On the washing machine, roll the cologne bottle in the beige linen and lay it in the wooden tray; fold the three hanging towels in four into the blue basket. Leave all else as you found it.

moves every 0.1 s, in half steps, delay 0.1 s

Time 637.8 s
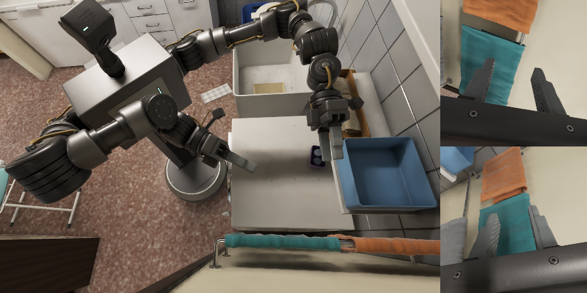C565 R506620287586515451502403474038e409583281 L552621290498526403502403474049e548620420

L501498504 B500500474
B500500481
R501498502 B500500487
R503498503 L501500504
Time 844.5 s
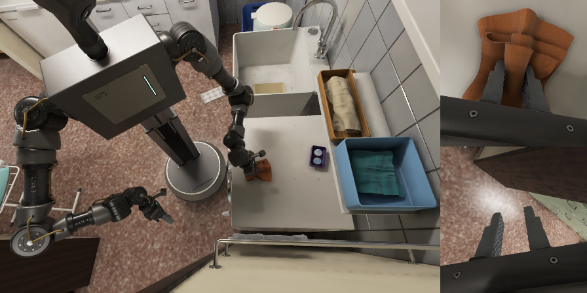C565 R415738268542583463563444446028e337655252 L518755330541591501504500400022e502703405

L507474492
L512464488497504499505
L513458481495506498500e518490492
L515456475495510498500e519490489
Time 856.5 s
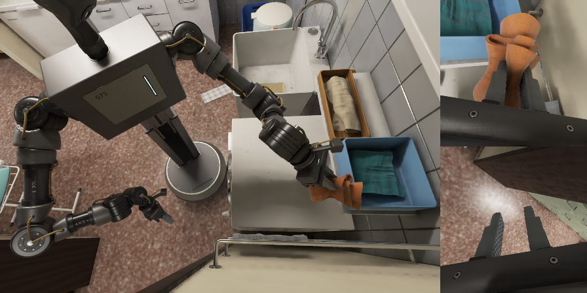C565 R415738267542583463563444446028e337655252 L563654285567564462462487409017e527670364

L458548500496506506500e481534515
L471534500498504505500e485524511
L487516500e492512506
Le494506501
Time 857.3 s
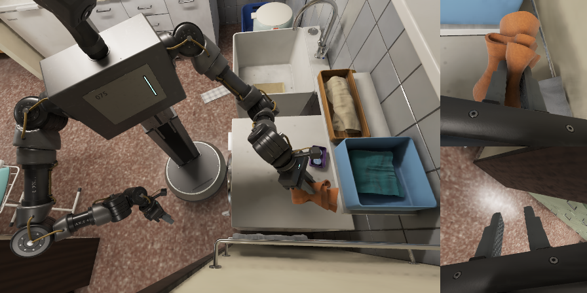C565 R415738267542583463563444446028e337655252 L554665285563566459459483410017e523677367

hold
hold
L498500501498502501500
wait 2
L500498500499502498500
hold
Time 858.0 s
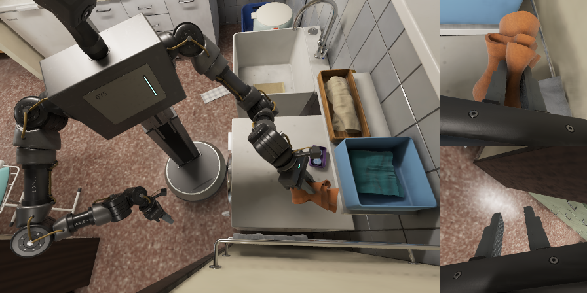C565 R415738267542583463563444446028e337655252 L554665285562566458459482411017e523678367

hold
hold
L496508506
L495516513497500499500
L491532528494498496500
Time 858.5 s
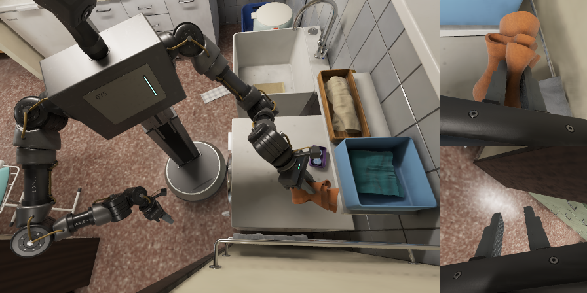C565 R415738267542583463563444446028e337655252 L554665285563566458458483411017e523678367

L490542540491498495500
L488558554490498493500
L486566559490496493500e536498602
L484572565490496492500e548476610
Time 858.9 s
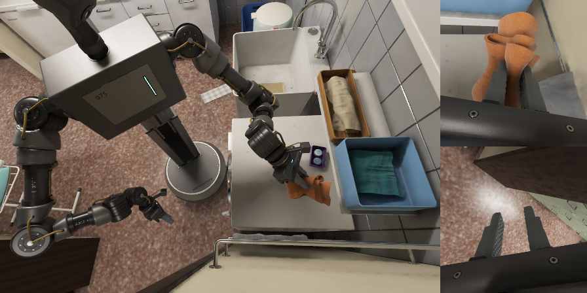C565 R415738267542583463563444446028e337655252 L552673292565562456459480411017e525681379

L483574567490496492500e554454607
L482576566490496493500e557436595
L483570563491496495500e561412571
L487564557493498499500e552410546
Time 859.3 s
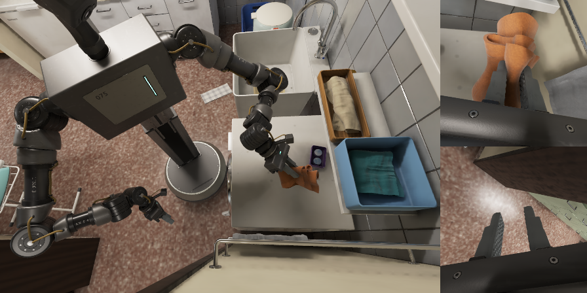C565 R415738267542583463563444446028e337655252 L549687304571555455461477411017e537672400

L490558551496498500500e542416525
L497550541496500502500e526440512
L505544535e518456511
L512542530499500507500e510476517
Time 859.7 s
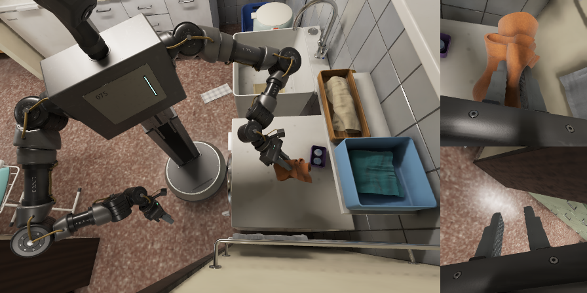C565 R415738267542583463563444446028e337655252 L547698314572552454462475411017e546655406

L517538527500500509500e506484522
L521536528500500509500e499492531
L522530525500500509500e495502537
L522532525500500509500e487520543
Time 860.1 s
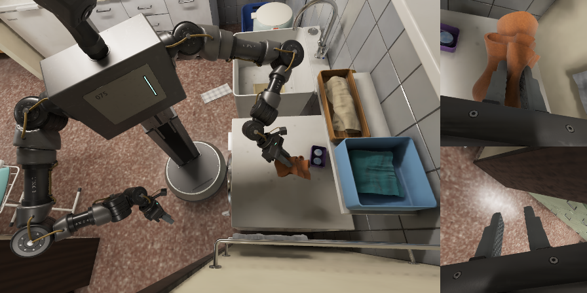C565 R415738268542583463563444446028e337655252 L550706320570555454463473411017e547651410

L520526524500500509500e487516543
L516524526500500509500e491508537
L513524527500500509500e495496528
L502530534501500511500
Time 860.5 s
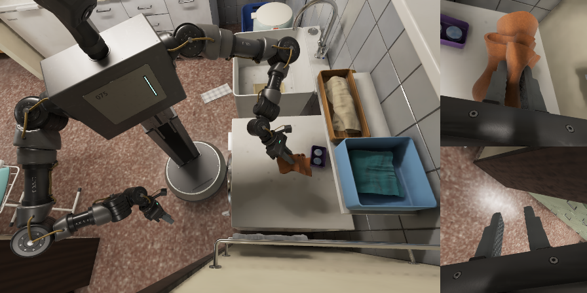C565 R415738268542583463563444446028e337655252 L554712325566559454464472411017e545655418

L498530538502498510500
L492528545505498511500
L491528548509496511500
L489528553511496510500
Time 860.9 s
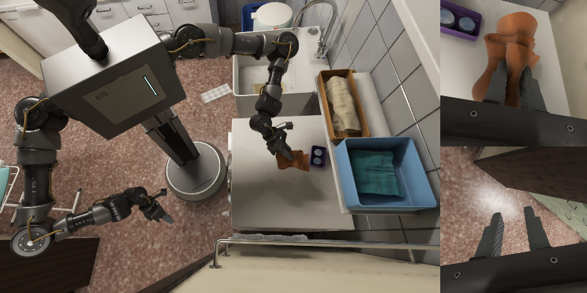C565 R415738267542583463563444446028e337655252 L554718332563564456467471410017e545653424

L489530553511496510500
L488530556514494511500
L490530560514494511500
L491528561516492510500
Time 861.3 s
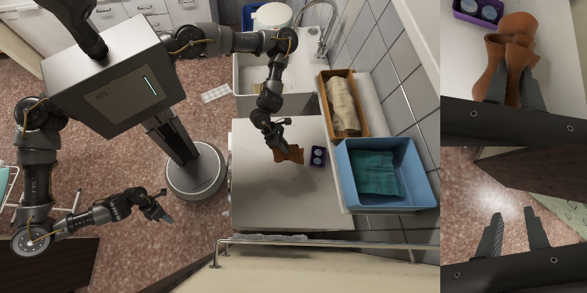C565 R415738267542583463563444446028e337655252 L552723342559572462470476408017e544652427

L492530563516492510500
L492528559514492511500
L494530560514492511500
L499530560514492511500
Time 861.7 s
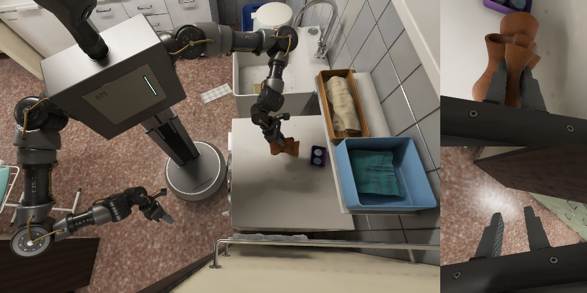C565 R415738267542583463563444446028e337655252 L550728353555579472475483405017e544651428

L502530561512490512500
L505530564512488512500
L506530566513486514500
L509530566513484514500
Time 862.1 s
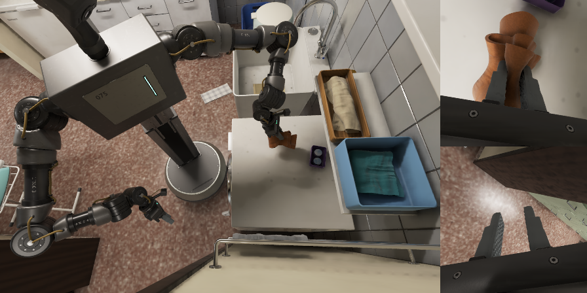C565 R415738267542583463563444446028e337655252 L550734365550585481482489402017e544648431

L512530565513482514500
L510528559512484512500
L509522553510486508500
L507516539508490507500
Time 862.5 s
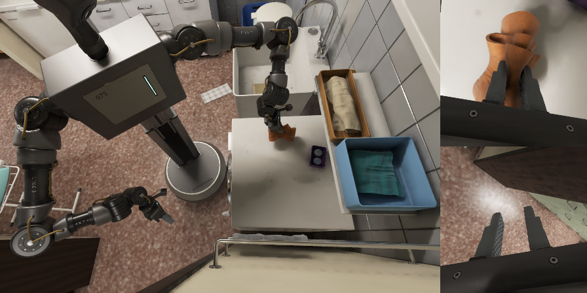C565 R415738267542583463563444446028e337655252 L552739377544590493493496400017e544646434

L507510525504492505500
L503506512503494503500
hold
hold
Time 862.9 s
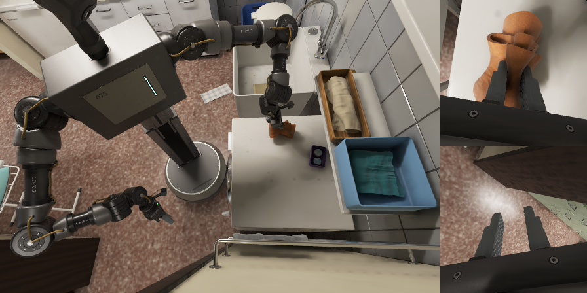C565 R415738268542583463563444446028e337655252 L553742383541591499498499400017e544645435

hold
hold
hold
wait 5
L505502502
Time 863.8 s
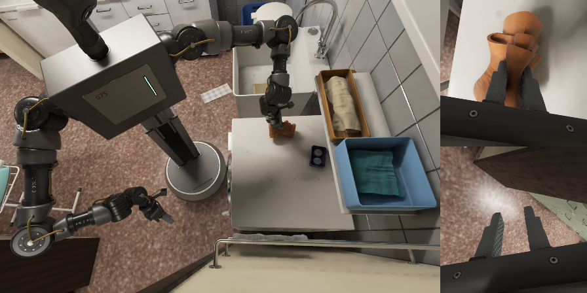C565 R415738267542583463563444446028e337655252 L553742383541591499498500400017e544645435

L511504504
L520508504
L522510505
L522512505
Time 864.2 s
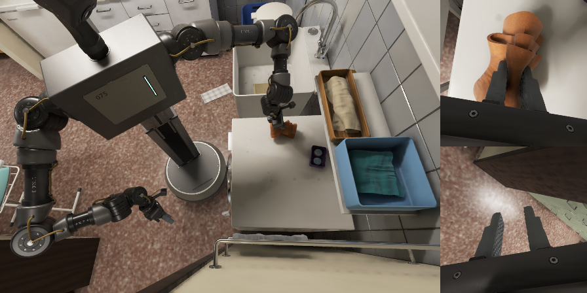C565 R415738267542583463563444446028e337655252 L556743383541591499498500400017e544645435

L518512505
L509512505
L499514503
L493514503
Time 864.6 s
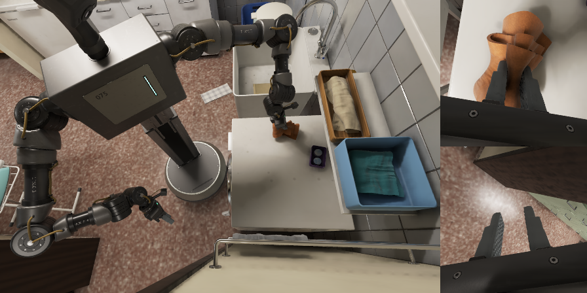C565 R416738267542583463563444446028e337655252 L559745384540591499498500400017e544645436

L488516503
L486518502
L484518503
L486518502
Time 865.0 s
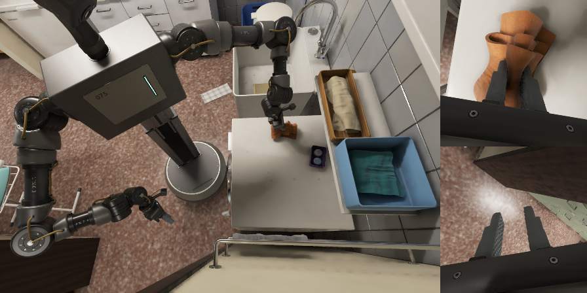C565 R415738267542583463563444446028e337655252 L556749384541591499498500400017e543647436

L487516501
L489516501
L491514500
L494514501
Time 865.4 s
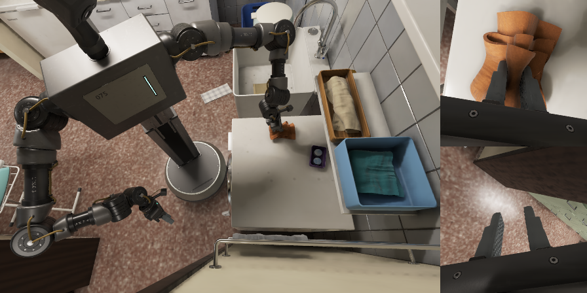C565 R415738267542583463563444446028e337655252 L554752384541591499499500400017e542649436

L496516500
L498516501
L498514501
L499512503500500500505
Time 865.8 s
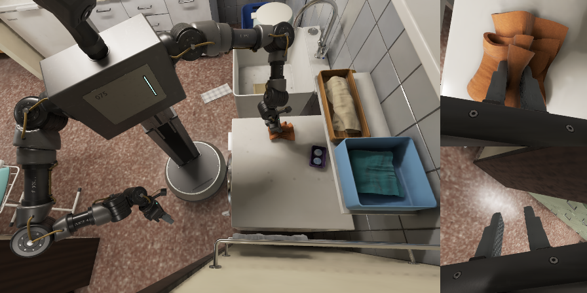C565 R415738267542583463563444446028e337655252 L553754384541591499499500400017e542651435

L499512503
hold
hold
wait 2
L500504500
